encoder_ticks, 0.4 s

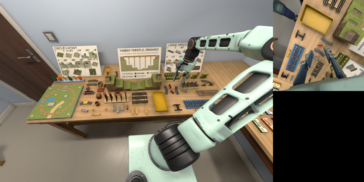R joints -112 -43 -120 98 -41 65 53, 477 -225 184, -2 0 -100, 75 67 -1, 46. Torso joints 430. Base. Camera -5 131 699, 61 -4 -79, -6 -100 0
772,1554,680,3159,1581,2787,2647,46,430,0,0,2048

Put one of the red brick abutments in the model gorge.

711,1474,589,3162,1508,2690,2834,46,430,0,0,2048
